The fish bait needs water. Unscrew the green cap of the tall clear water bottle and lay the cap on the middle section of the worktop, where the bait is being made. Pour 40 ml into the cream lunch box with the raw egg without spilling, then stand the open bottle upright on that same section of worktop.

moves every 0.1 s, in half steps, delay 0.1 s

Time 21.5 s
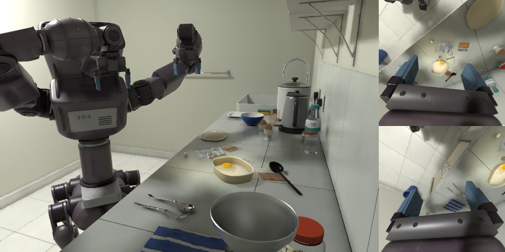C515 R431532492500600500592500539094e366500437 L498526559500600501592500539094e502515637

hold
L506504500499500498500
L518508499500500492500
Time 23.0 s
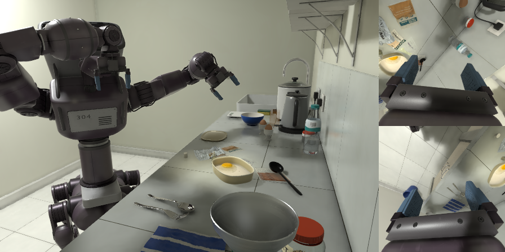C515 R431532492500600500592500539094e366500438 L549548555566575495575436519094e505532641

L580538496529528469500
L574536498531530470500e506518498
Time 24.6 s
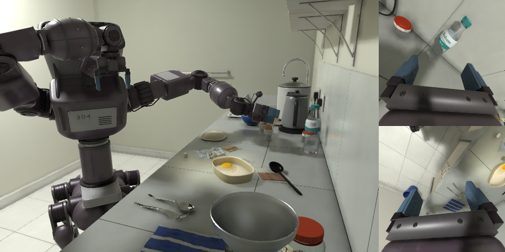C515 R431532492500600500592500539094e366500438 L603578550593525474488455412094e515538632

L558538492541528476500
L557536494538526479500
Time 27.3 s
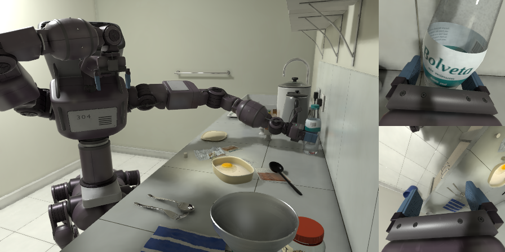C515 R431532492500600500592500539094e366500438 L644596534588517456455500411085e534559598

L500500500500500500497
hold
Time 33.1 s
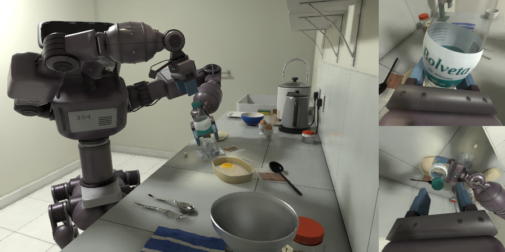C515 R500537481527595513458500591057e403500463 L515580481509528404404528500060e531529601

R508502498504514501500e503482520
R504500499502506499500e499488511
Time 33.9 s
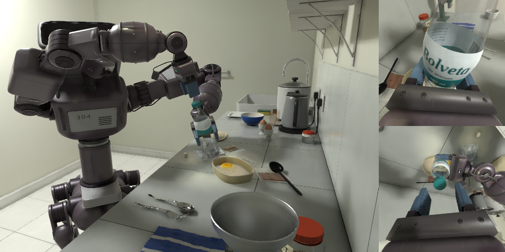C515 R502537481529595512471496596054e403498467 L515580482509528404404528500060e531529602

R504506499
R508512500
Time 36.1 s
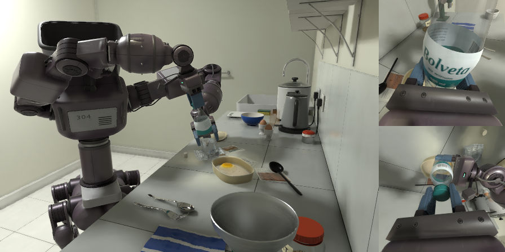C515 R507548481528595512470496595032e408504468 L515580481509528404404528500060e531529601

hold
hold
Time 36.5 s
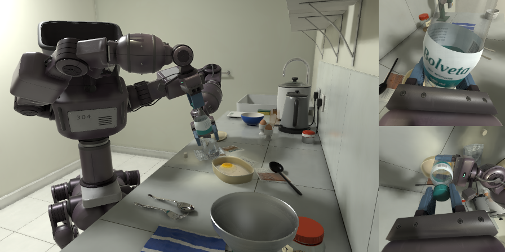C515 R507548481528595512470496595032e408504468 L515580481509528404404528500060e531529601

R500498500490468494500
R500500500483448492500
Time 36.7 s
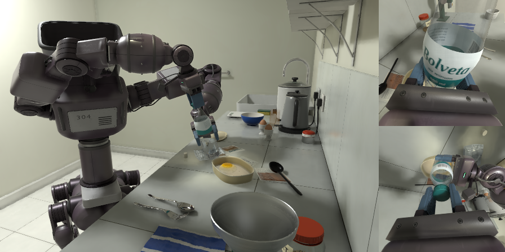C515 R507548481528595512470496595032e408504467 L515580481509528404404528500060e531529601

R500500500481432491500 L498500501500502500497
R500498500474412489500
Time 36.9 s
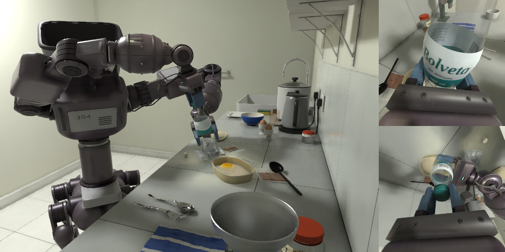C515 R507547481528595512453503588032e408505467 L515580481509528404404529499060e531529601

R502498499471398485500
R500498500468392484500
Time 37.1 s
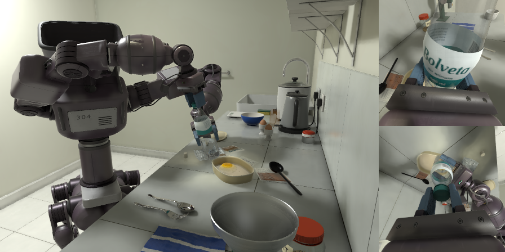C515 R507547481528595512430512570032e408507466 L515580481509528404404528500060e531529601

R501498498468392484500
R502498499468394484500e498510494
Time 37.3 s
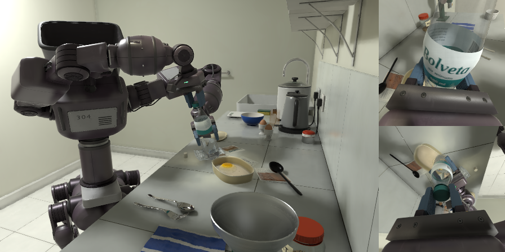C515 R507547481528595513413519546032e409509465 L515580481508528404404528500060e531529601

R502498499470396483500e500498500
R502498499470398483500
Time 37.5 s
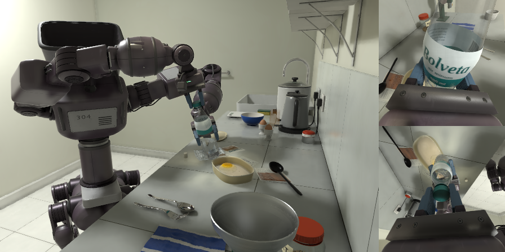C515 R507547481527595513404528499032e409510464 L516580481508528404404527500060e531529601

R502498499470400483500e500498500
R502498499470400483500
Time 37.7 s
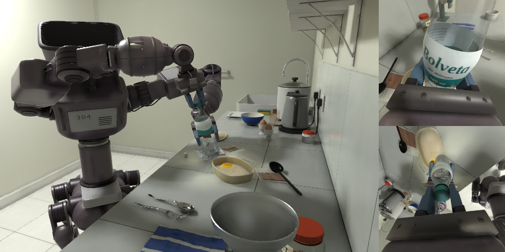C515 R507547481527595513409530471032e409510464 L516580481508528404404527499060e531529602

R502498499470400483500e498498499
R502498499470400483500
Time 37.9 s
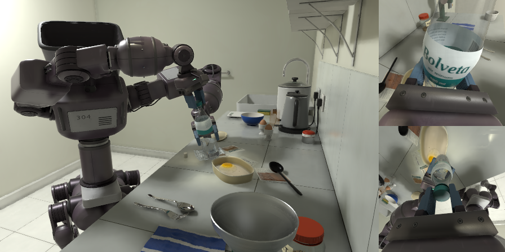C515 R507547481527595513426529439032e409510464 L516580481508528404404526499060e531530602

R504498501470400483500e499496502
R504498501470400483500
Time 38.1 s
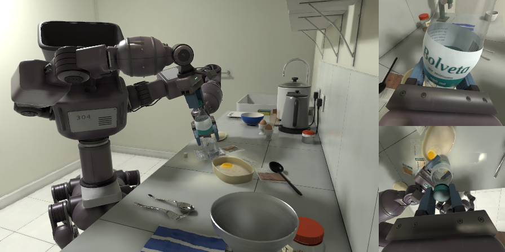C515 R507547481527595513454524415032e409510464 L516580481508528404404526499060e531530602

R503496503470400483500e498498501
R502498501470400483500e501496502
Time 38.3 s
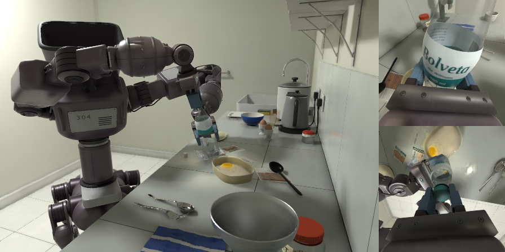C515 R507547481527595512496514401032e409510464 L516579481508527404403526499060e531530602

R502498501470400483500
R503500503472400483500e500498500
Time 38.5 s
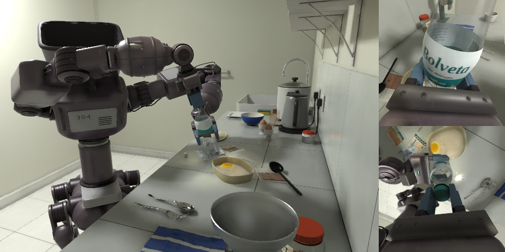C515 R507547480527595512531503405032e409510464 L516579482508527404403526499060e531530602

R503500503473400485500
R503498503471400485500e501496504
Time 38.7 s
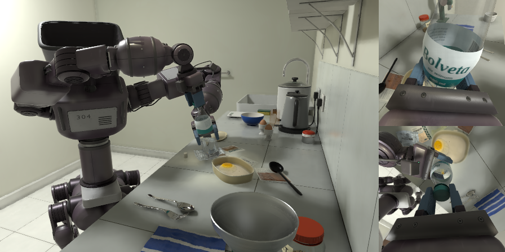C515 R507547480528595512562492422032e409510464 L516579482508527404404526499060e531530602

R503498503471400485500
R503500503473400485500e496496501
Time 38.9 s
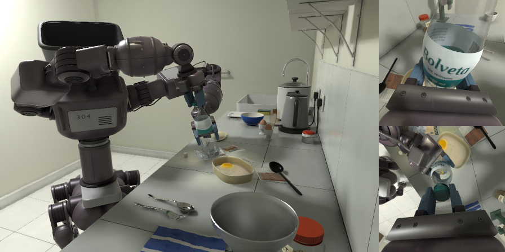C515 R507547480527595512584482449032e409510464 L515579482508527404404527499060e531530602

R503498503473400485500
R502496506471400485500e499498502
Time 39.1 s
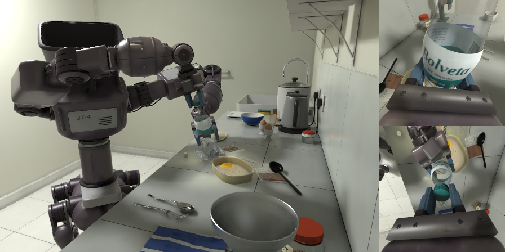C515 R507547480527595512595475483032e409510464 L516580481508527404404527500060e531530602

R501500504473400485500e500498500
R502502501473398485500
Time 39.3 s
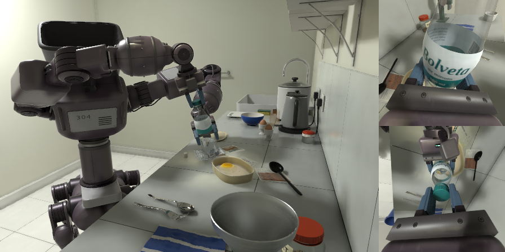C515 R507547481528595511595471510032e409510464 L515579482508527404404527500060e531530602

R501500502471398485500e499502498
R501498504471400485500e501498502
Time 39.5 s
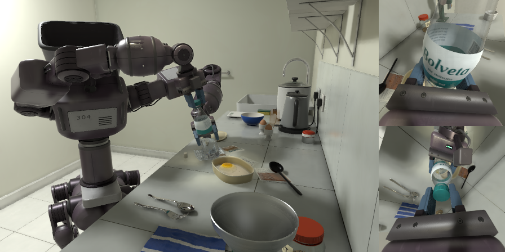C515 R507547480528595512579470553032e409510464 L515580481508527404404528500060e531530602

R501498502471402485500e499494502 L500500500501500498500
R500500500476414488500
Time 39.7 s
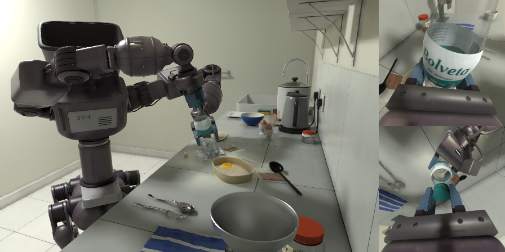C515 R507547481528595512554474580032e409510464 L515580481508527404404528500060e531530602

R500502500481432491500e501498502
R500498500488458495500
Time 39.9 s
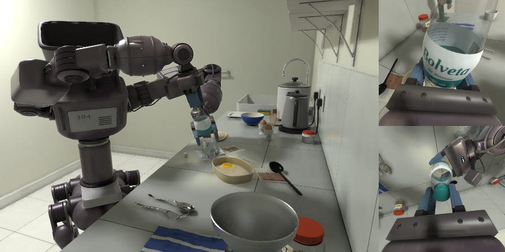C515 R507547481528595512525480595032e409510464 L515580481508528404404528500060e531529602

R498490501
hold
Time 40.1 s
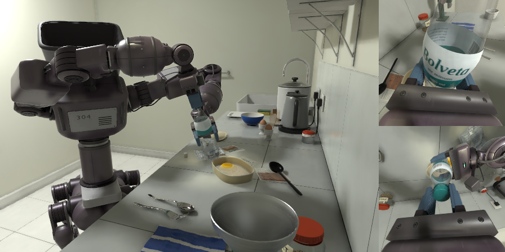C515 R507547481528595512508485598032e409509464 L515580481508528404404528500060e531529601

hold
R500502500500500500500
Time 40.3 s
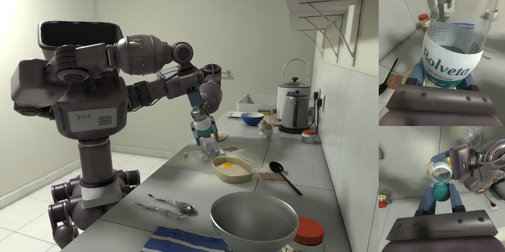C515 R507546481528595512507485599032e408509464 L515580481508528404404529500060e531529601

R500500500
hold
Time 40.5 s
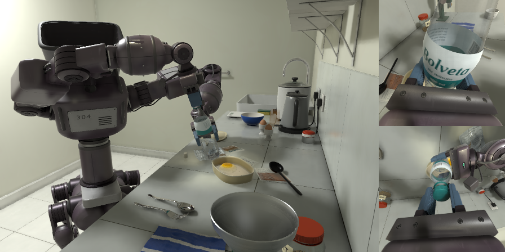C515 R507546481528595512507485599032e408509464 L515580481508528404404529500060e531529601

R498490499502508501500e498508494
R493480498505516503500e496504493
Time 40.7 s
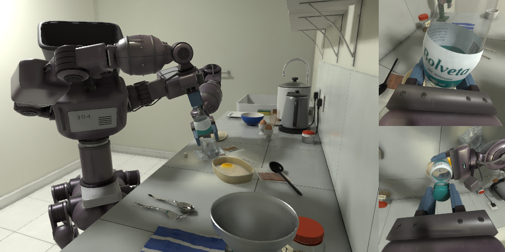C515 R507546481528595512507485599032e408509464 L515580481508528404404529500060e531529601

R488470495509530504500e491496490 L500498500
R483464492512540505500e485484492
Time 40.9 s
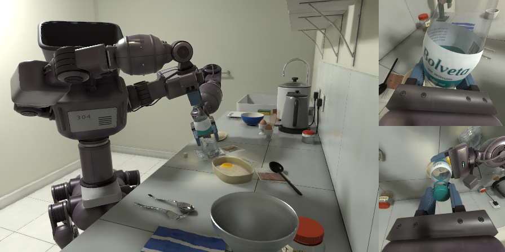C515 R506544480528595512512484598032e408510463 L515580481508528404404529500060e531529601

R476476490514552506500 L505498505501498498500
R471494485517560510500 L516500506503498495500e497508513
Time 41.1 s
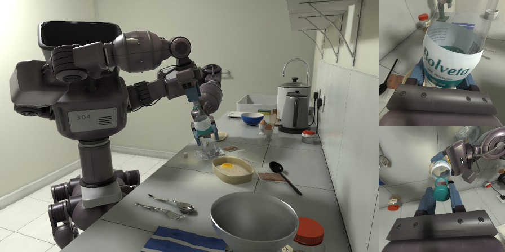C515 R505541480528595512525480595032e407508462 L515580481508528404404529500060e531529602

R465514487520568511500 L529502513504498493500e494512522
R466526489522572511500 L540500518506498490500e490506524
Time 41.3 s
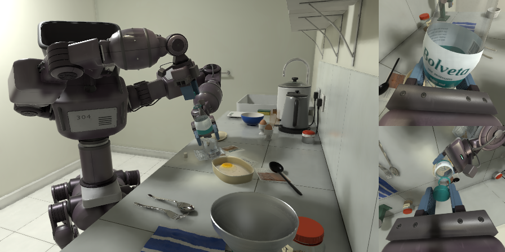C515 R502540478528595512545476586032e404506460 L517580482510529405405530500060e531530603

R467548495522574511500 L555504524510496485500e488500530
R469568500524576510500 L568502529511496480500
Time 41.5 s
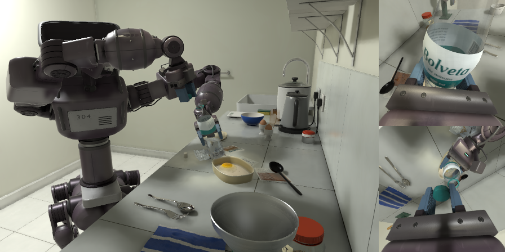C515 R498542477528595512566472570032e400505457 L520580484511530405406533500060e530531605

R471588508522576511500 L579502536512496476500e483496534
R474600511522574511500 L586504538513494473500e483490530
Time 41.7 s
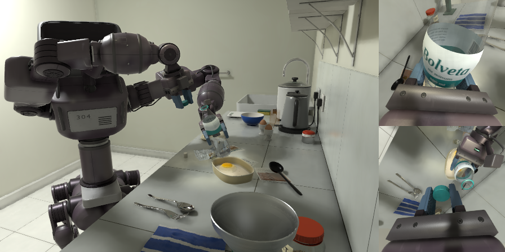C515 R495549477528595512582469548032e398505455 L527580486514533407408540500060e528530609

R476606509522574511500 L585508536515494473500e487488520
R474604511524576510500 L583510535515494473500e490492515
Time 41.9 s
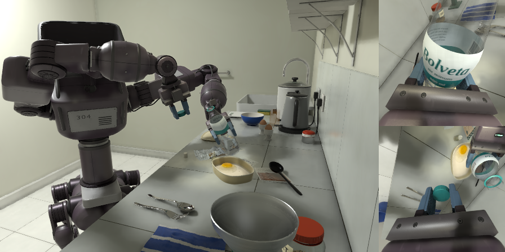C515 R493559478528595512593470522032e396506453 L536581490519535408412548500060e527530612

R475598515522576511500 L576512535515494473500e493496510
R479594514522576511500 L569516531513494473500e497498503
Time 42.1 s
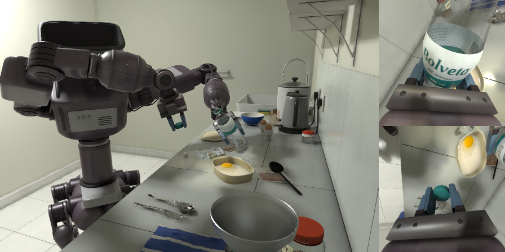C515 R490570479528595512596472495032e396507452 L544582493524538411417556501060e526529613

R485586513522576511500 L563520526513494473500e499504504
R488578516522576511500 L557522526515494473500e502506499
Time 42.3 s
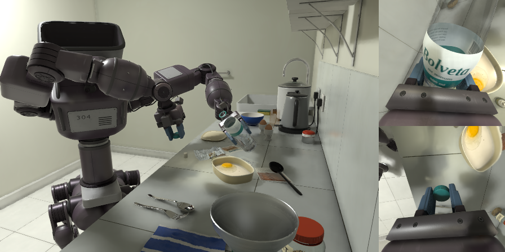C515 R488579481528595512592477468032e397508452 L552584496530540413423564503060e525529614

R490570517522574511500 L553524525515494473500e503506497
R492568517521574509500 L550528521515494473500e506502490
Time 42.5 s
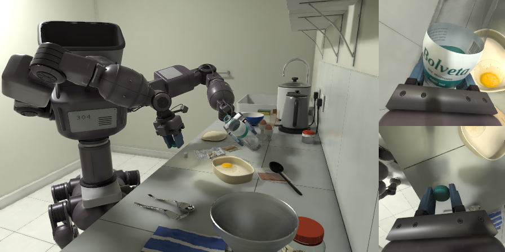C515 R487588482528595512580483443032e399508454 L558586499535541416429571504060e525529614

R494564514519564507500 L547528520515494473500e507502488
R497560513514552506500 L545528521515494473500e507502488
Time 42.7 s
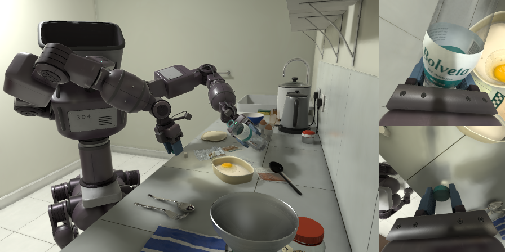C515 R486595484528595512563491423032e401508456 L563589501541541419436577507060e526530614

R501556510510534506500 L543528521513496473500e507506488
R504556507507520502500 L543528519514496475500
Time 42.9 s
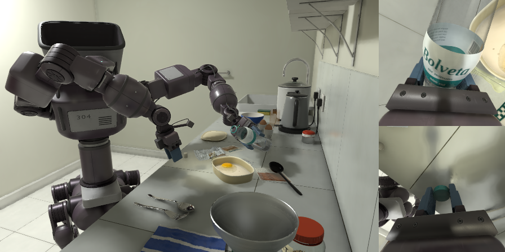C515 R486601486529595512548496412032e404509459 L568592503546541422444582510060e526530612

R505548503 L537524514511496478500
R505534503500504500500 L529518513510496483500
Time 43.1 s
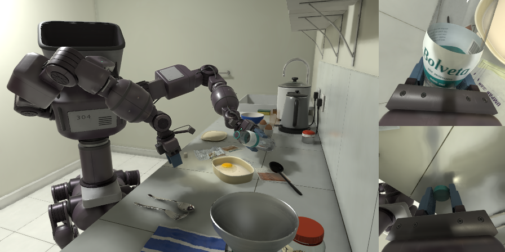C515 R486607487528595512541499409032e407512460 L572595505551540424451586513060e527531611

R501518504 L520512511506496486500
L515510508506498490500
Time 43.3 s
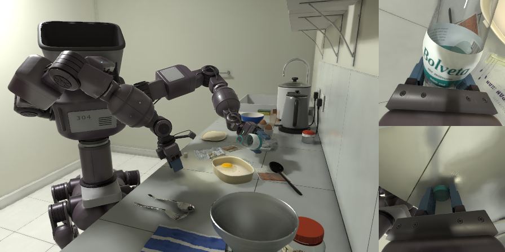C515 R487610486529595512540500408032e408514460 L575596506554539425456588515060e528531610

R499502498 L509506504503498495500
hold
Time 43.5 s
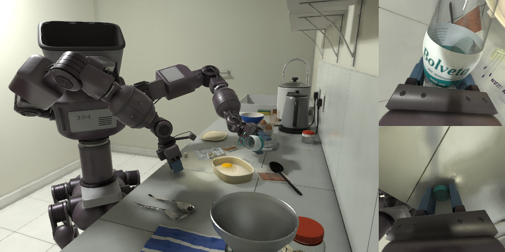C515 R487612487529595512539499408032e409515461 L577598507557539427460590516060e528532609

hold
hold
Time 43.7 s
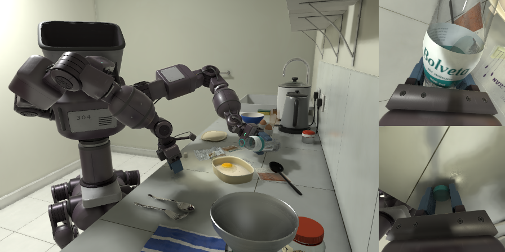C515 R487612487529595512539499408032e409515461 L578598507557539428460590517060e528532609

hold
Re495508491
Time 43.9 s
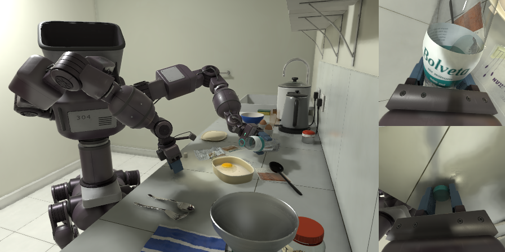C515 R487612487529595512539499408032e409515461 L578598507557539428460590517060e528532609

Re492520479
R500500500e487532468
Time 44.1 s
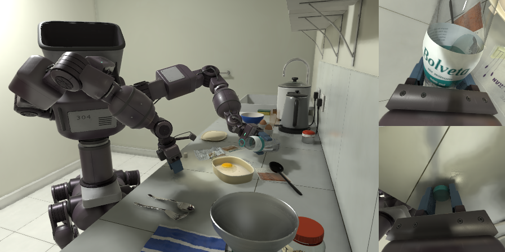C515 R487612487528595512539499408032e408515460 L578598507557539428460590517060e528532609

Re486538466
Re487536468
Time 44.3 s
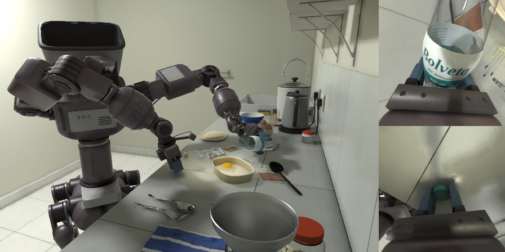C515 R487612487528595512539499408032e407518457 L578598507557539428460590517060e529531609

R501502502502498499500
R501508502e496526485
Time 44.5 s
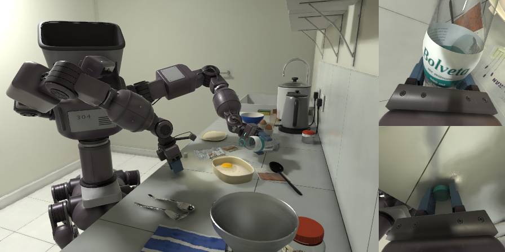C515 R487612487528595512539500408032e406522454 L578598507557539428460590517060e529531609

R501510502e498520492
R499510502
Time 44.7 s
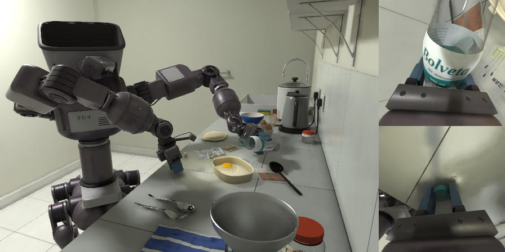C515 R487613487528595513540500408032e405525452 L578598507557539428460590517060e528532609

R499512502
R500514500
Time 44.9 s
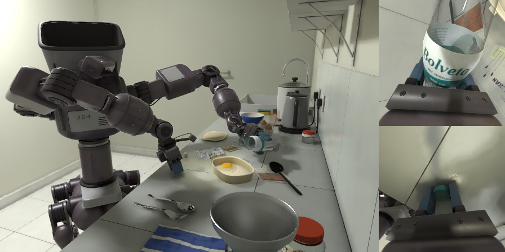C515 R487613487528595513540500408032e405526452 L578598507557538428460590517060e528531609

R499512498
R499510498
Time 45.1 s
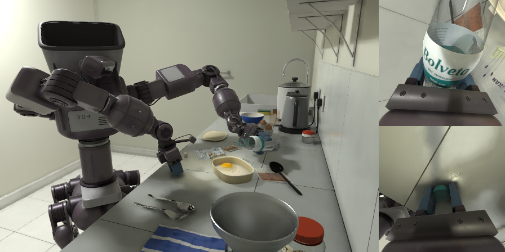C515 R487615487528595513540500408032e406527452 L578598507557539428460590517060e529531609

R500510500
R500500500
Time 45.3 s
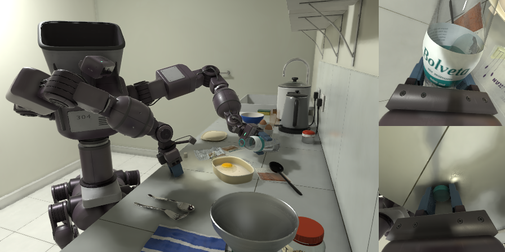C515 R487616487528595513540500408032e406527452 L578598507557539428460590517060e529531609

hold
hold
